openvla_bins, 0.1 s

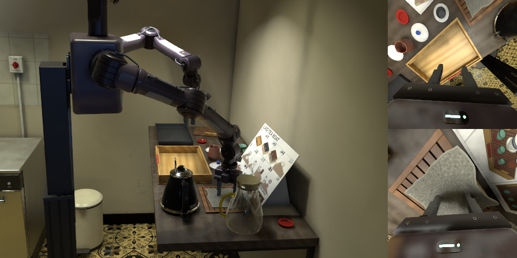R 141 287 1622, -5 95 31, 88 19 -43, 60. L -20 -26 1769, -6 95 31, -57 23 -79, 46. Base. Camera 1640, 6 -95 -31

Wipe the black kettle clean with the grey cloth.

128 128 128 128 128 128 117 128 128 128 128 128 128 106 128 128 128
